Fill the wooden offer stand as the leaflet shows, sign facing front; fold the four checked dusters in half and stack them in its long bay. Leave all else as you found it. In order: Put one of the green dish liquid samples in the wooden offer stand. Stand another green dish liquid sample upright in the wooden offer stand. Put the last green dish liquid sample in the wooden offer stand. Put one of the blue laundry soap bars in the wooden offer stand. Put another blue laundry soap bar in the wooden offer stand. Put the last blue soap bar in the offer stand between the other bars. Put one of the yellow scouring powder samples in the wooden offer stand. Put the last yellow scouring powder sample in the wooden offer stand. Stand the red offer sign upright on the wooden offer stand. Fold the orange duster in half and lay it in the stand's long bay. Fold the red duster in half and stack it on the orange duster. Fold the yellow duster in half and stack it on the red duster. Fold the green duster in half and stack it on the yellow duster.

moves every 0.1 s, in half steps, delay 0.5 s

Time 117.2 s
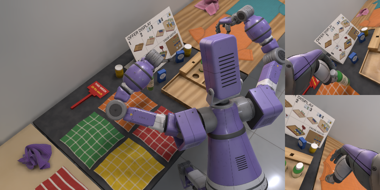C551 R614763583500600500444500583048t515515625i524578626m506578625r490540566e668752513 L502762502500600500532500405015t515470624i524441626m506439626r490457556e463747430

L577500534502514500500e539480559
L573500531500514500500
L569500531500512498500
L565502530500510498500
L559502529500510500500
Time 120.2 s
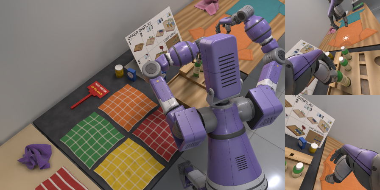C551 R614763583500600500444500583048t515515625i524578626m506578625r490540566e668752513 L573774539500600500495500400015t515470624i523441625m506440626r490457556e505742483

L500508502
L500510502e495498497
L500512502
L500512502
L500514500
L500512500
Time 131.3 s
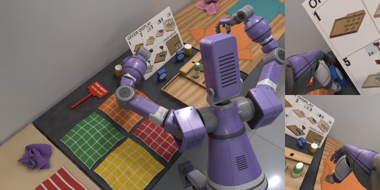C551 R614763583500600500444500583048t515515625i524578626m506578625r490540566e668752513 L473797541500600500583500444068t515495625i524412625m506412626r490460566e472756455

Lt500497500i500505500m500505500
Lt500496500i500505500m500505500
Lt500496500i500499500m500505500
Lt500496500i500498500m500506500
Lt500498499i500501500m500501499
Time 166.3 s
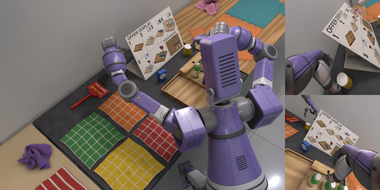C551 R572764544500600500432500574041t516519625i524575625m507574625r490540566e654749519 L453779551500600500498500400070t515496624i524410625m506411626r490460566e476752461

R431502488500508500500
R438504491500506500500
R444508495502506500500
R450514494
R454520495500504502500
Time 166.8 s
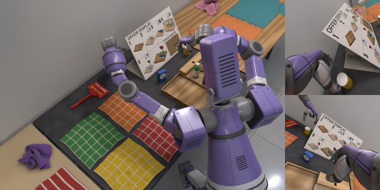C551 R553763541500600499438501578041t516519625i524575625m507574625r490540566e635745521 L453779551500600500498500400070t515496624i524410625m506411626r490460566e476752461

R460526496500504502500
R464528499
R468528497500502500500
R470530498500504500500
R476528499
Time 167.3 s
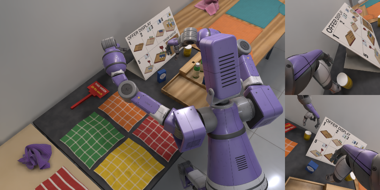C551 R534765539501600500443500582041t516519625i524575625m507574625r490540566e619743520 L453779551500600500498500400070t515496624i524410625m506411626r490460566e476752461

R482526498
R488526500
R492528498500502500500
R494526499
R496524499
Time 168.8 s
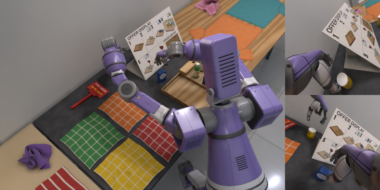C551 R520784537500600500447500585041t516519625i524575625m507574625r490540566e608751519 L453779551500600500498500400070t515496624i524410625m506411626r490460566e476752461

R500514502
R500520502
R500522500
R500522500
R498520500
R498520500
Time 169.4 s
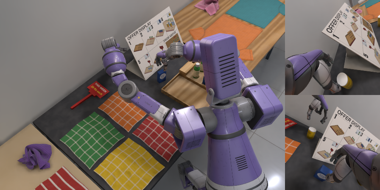C551 R520786537500600500447500585041t516519625i524575625m507574625r490540566e608752519 L453779551500600500498500400070t515496624i524410625m506411626r490460566e476752461

R500518500
R500516502
R500514500
R500514500
R500512500
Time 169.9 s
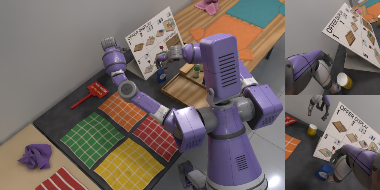C551 R520791538500600500447500585041t516519625i524575625m507574625r490540566e608754520 L453779551500600500498500400070t515496624i524410625m506411626r490460566e476752461

R500508500
R500506500
hold
hold
hold
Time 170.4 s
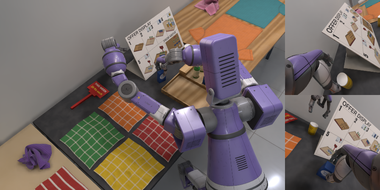C551 R520796538500600500447500585041t516519625i524575625m507574625r490540566e608757520 L453779551500600500498500400070t515496624i524410625m506411626r490460566e476752461

Rt499506500i499496500m500495500
hold
Ri500496500m500495500
Rt500505500i500496500m500495500
Rt500505500i500496500m500495500
Rt500505500i500496500m500495500
Rt500502500i500496500m500495500
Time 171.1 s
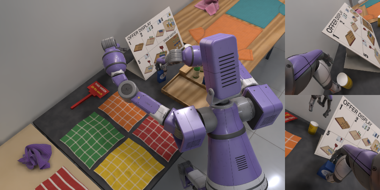C551 R520797538500600500447500585039t515520625i524575625m507574625r490540566e608758520 L453779551500600500498500400070t515496624i524410625m506411626r490460566e476752461

Rt500500499i500496500m500500499
Ri500496500m500500499
Ri500496500
Rt501505500i500499500m500498500
Rt501510498i499498499m500496499r500500498
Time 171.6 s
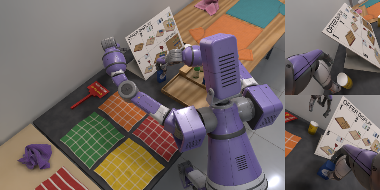C551 R520797538500600500447500585025t515527625i524568625m507566626r490540566e608757520 L453779551500600500498500400070t515496624i524410625m506411626r490460566e476752461

Rt501514497i499497498m499494498r500500497
Ri499495498
Rm499494498r500500497
Rr500500497
Rm500494498
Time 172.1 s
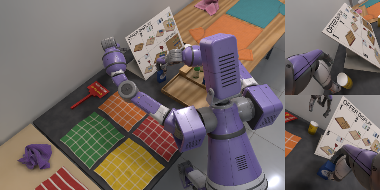C551 R520797538500600500447500585024t515526624i524564626m507565625r490540566e608757520 L453779551500600500498500400070t515496624i524410625m506411626r490460566e476752461

Rr500500497
hold
R500498500
R500494500r500501497
R500490500
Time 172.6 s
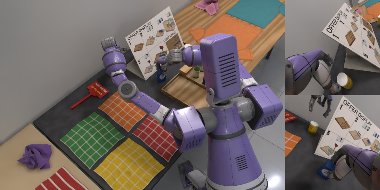C551 R520797538500600500447500585022t515528624i523565625m506564625r490540562e608758520 L453779551500600500498500400070t515496624i524410625m506411626r490460566e476752461

R500484500
R502480498t500511497r500501499
R502472498
R502470500
R500468500
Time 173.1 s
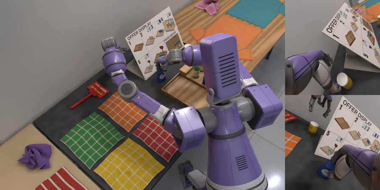C551 R520796538500600500447500585022t515528624i523565625m506564625r490541558e608757520 L453779551500600500498500400070t515496624i524410625m506411626r490460566e476752461

R500468498
R502466498
R506466499
R509462498500498500500
R513456497
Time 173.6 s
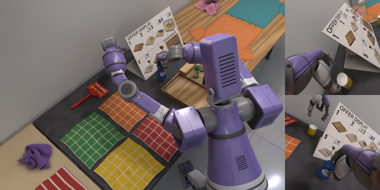C551 R520790538500600500447500585022t515528624i523565625m506565625r490542556e608754520 L453779551500600500498500400070t515496624i524410625m506411626r490460566e476752461

R519454496500498500500
R521450496500496500500
R523450497
R525450497500498500500
R527452497500496500500
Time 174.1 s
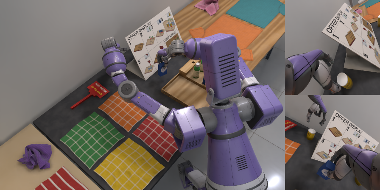C551 R522780537500600500446500584022t515528624i523565625m506565625r490542556e609749519 L453779551500600500498500400070t515496624i524410625m506411626r490460566e476752461

R533456497500496500500
R539464498500496500500
R545470501500496500500
R553480503498494500500
R556490503498494500500
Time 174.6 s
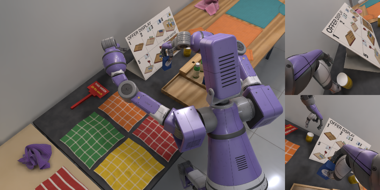C551 R527768536500600500444500583022t515528624i523565625m506565625r490542556e613743519 L453779551500600500498500400070t515496624i524410625m506411626r490460566e476752461

R560494504500494500500
R562494505500492498500
R562494505500492498500
R562494505500494500500
R563494503498494500500
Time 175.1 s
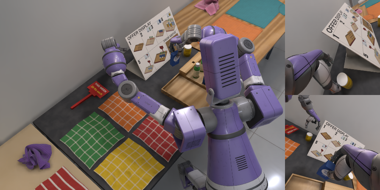C551 R540759536499600500440500580022t515528624i523565625m506565625r490542556e623739520 L453779551500600500498500400070t515496624i524410625m506411626r490460566e476752461

R563494503498494500500
R562496505500494500500
R560496504500494500500
R560494504498492498500
R562494505500492498500
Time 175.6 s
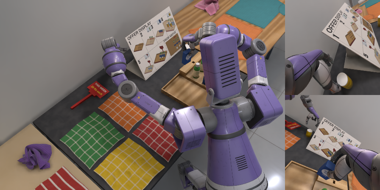C551 R557757537500600500435499576022t515528624i523565625m506565625r490542556e639742520 L453779551500600500498500400070t515496624i524410625m506411626r490460566e476752461

R560496504500494500500
R558498504498494500500
R556502503498494500500
R553506503500496500500
R549512502500496500500
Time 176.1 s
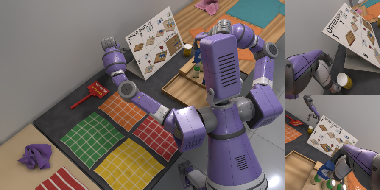C551 R574756538500600500430500572022t515528624i523565625m506565625r490542556e655745518 L453779551500600500498500400070t515496624i524410625m506411626r490460566e476752461

R542516503500496500500t499510498m500493498r500501500
R536520501
R530524502500498498500
R524524501
R516526501500498500500t501512497i500496499
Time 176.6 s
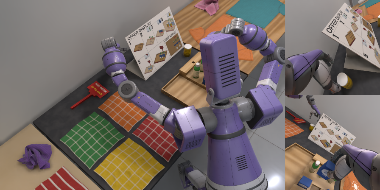C551 R588756539500600500427500568022t515528624i523565625m506565625r490542556e668749513 L453779551500600500498500400070t515496624i524410625m506411626r490460566e476752461

R510528502
R504528501
R502528500
R500526500
R500526500
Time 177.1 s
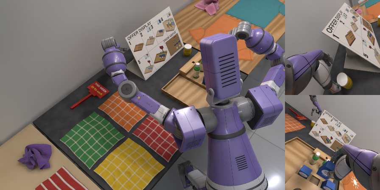C551 R598762540500600500425500566022t513527625i523564625m506564625r490543556e677754508 L453779551500600500498500400070t515496624i524410625m506411626r490460566e476752461

R500524500
R500526500
R498526500
R498524500
R500524500
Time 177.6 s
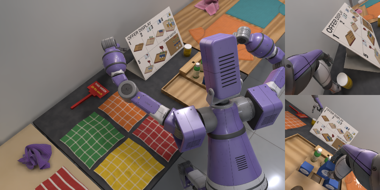C551 R599771540500600500425500566022t514528624i524564625m506564625r490543556e681758505 L453779551500600500498500400070t515496624i524410625m506411626r490460566e476752461

R502522500
R500522500
R500522500
R500520500
R500518500
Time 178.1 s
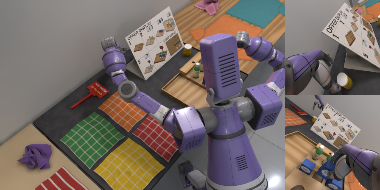C551 R599778540500600500425500566022t514528624i524564625m506564625r490543556e682760504 L453779551500600500498500400070t515496624i524410625m506411626r490460566e476752461

R500512500
R500508500t502511497m500493496
hold
hold
hold
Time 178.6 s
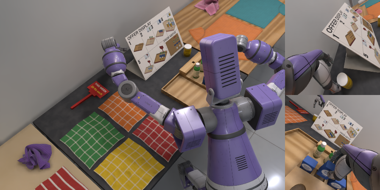C551 R599784540500600500425500566022t514528624i524564625m506564625r490543556e684763503 L453779551500600500498500400070t515496624i524410625m506411626r490460566e476752461

R500502498
R500502498500498500500
R500504498
R500508498
R500510498
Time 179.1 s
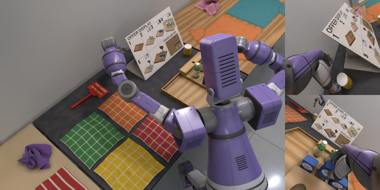C551 R599785540500600500425500566022t515527624i524564625m507564624r490543556e684763502 L453779551500600500498500400070t515496624i524410625m506411626r490460566e476752461

R500512498500498500500
R500514498
R500514500
R500514500
R500514500
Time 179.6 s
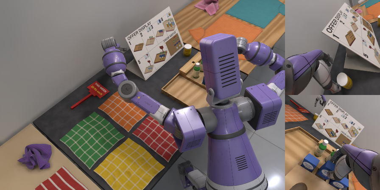C551 R599787540500600500424500565022t515527624i524564625m507564624r490543556e685764502 L453779551500600500498500400070t515496624i524410625m506411626r490460566e476752461

R500514500
R500514500e503496496
R500514500
R500510500
R500508500
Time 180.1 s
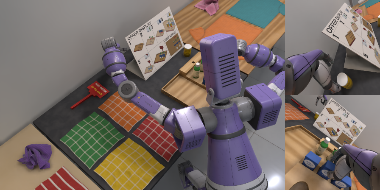C551 R599791539500600500424500565022t515527624i524564625m507564624r490543556e685765501 L453779551500600500498500400070t515496624i524410625m506411626r490460566e476752461

R500504500
hold
hold
Rt501512497m499494498
R500502500t500509498i499497499m499496499
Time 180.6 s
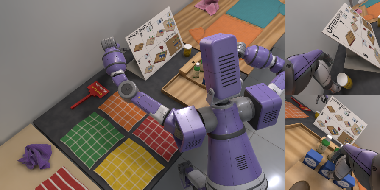C551 R599794539500600500424500565022t515527624i524564625m507564624r490543556e686765500 L453779551500600500498500400070t515496624i524410625m506411626r490460566e476752461

Rt500503500i500499500m500498500
Rt500499500i500501500m501500500
Rt500499500m501501500
Rt500498500i500502500m500502500
Rt501498500i500503500m500503500
Rt501494500i500506500m500506500r500499501
Rt500494500i500508500m500507500r500499505
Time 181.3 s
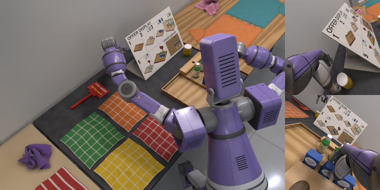C551 R599795539500600500424500565022t514527624i523565625m506564625r490543556e686766500 L453779551500600500498500400070t515496624i524410625m506411626r490460566e476752461

Ri500506500m499506500r500497507
Rr500498507
Rr500499505
Rm500501500
Rr500500502
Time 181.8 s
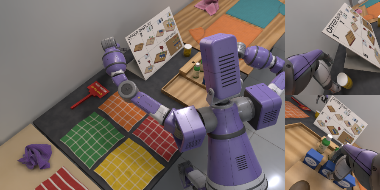C551 R599795539500600500424500565030t515523625i524569625m507568625r490543556e686766500 L453779551500600500498500400070t515496624i524410625m506411626r490460566e476752461

hold
hold
R500496500
R500492498
R500488498
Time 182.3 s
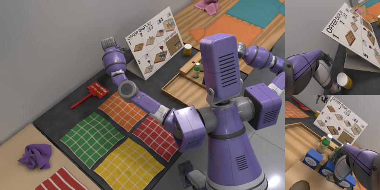C551 R599795539500600500424500565040t515519625i524574625m506574625r490540565e686766500 L453779551500600500498500400070t515496624i524410625m506411626r490460566e476752461

R500482500
R500476500
R500472500
R500470500
R500468500
R500464500
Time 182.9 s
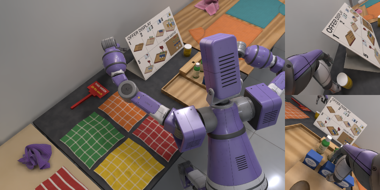C551 R599793539500600500424500565041t515519625i524574625m506575625r490540566e686765500 L453779551500600500498500400070t515496624i524410625m506411626r490460566e476752461

R500462502
R499458504500502500500
R501456504
R499456504
R500464502
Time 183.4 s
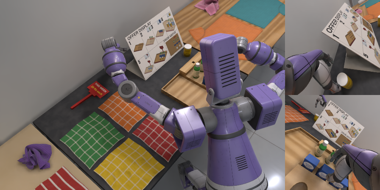C551 R599785539500600500424500565041t515519625i524574625m506575625r490540566e685763501 L453779551500600500498500400070t515496624i524410625m506411626r490460566e476752461

R500476502
R500484502
R500492502
hold
hold
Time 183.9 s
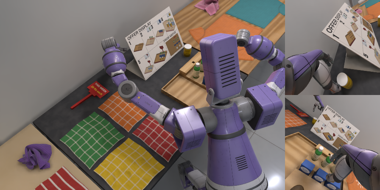C551 R599773540500600500424500565041t515519625i524574625m506575625r490540566e682759504 L453779551500600500498500400070t515496624i524410625m506411626r490460566e476752461

R499496504500502500500t500497500i500503501m500503501
R496492507t500492500i500508501m500508501
R492484517500504500500t500487500i500513500m500513500
R489478524500506500500t500488500i500512500m500511500
R483476531500508500500
R477478540500512500500i500503500m500503500e467480522
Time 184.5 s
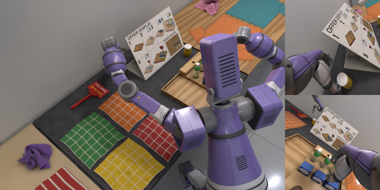C551 R599770540500600500424500565041t515519625i524574625m506575625r490540566e680758505 L453779551500600500498500400070t515496624i524410625m506411626r490460566e476752461

R476484548500514500500
R473490552500516500500
R470496555500518500500
R468498557502518500500
R468500557502518500500
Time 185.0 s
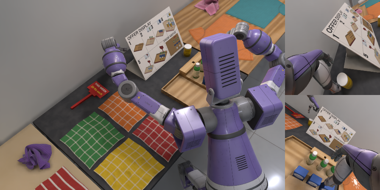C551 R596766546500600500428500569068t514505625i524589626m506588626r490540566e675756509 L453779551500600500498500400070t515496624i524410625m506411626r490460566e476752461

R468500557502520500500
R467500559502520500500
R467498559502518500500
R468500557502518500500
R468502557502520498500
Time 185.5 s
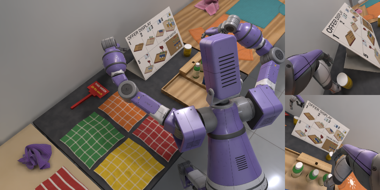C551 R589763560500600499439501579070t514504625i524590626m506589626r490540566e664752516 L453779551500600500498500400070t515496624i524410625m506411626r490460566e476753461

R471504553500518498500
R471508549500514500500
R475514542502512500500
R476520536502510500500
R477524530502506500500
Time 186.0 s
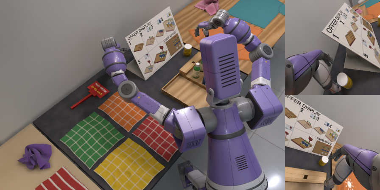C551 R580763576500600499454500589070t514504625i524590626m506589626r490540566e649749520 L453779551500600500498500400070t515496624i524410625m506411626r490460566e476753461

R480528529502504500500
R480528527502504500500
R481528525500506500500
R483528521
R489528516502502500500
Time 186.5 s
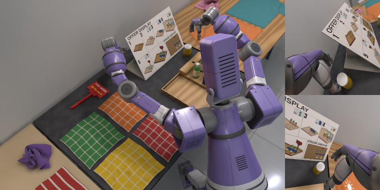C551 R573766588500600499466501594070t514504625i524590626m506589626r490540566e635747522 L453779551500600500498500400070t515496624i524410625m506411626r490460566e476753461

R494526509502502500500
R497526505
R497526504
R498526502
R500524500
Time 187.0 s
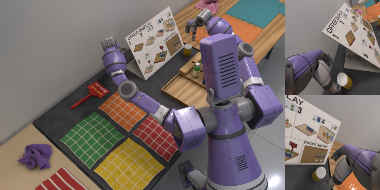C551 R567774595500600499470501595070t514504625i524590626m506589626r490540566e626749522 L453779551500600500498500400070t515496624i524410625m506411626r490460566e476753461

R500520500
R500514500
R498508500
hold
hold
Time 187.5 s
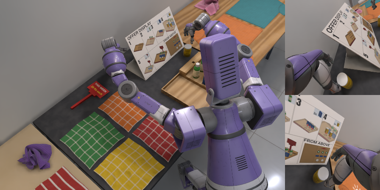C551 R566780597500600500471500596070t514504625i524590626m506589626r490540566e625753523 L453779551500600500498500400070t515496624i524410625m506411626r490460566e476753461

R500500500
hold
hold
R500502500 L500502500
R500504500 L500506500
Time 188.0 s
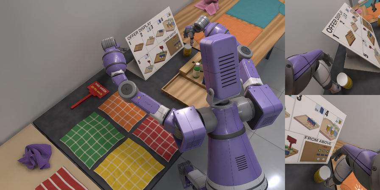C551 R566784597500600500471500596070t514504625i524590626m506589626r490540566e626755523 L453779551500600500498500400070t515496624i524410625m506411626r490460566e476753461

R500508500 L500512500
R500510500 L500516500
R500514502 L500522500
R500516502 L500524500
R500518500 L500526500
R500520500 L498526500
R500520500 L500526500e495508495
R500518500 L500524500e495504495
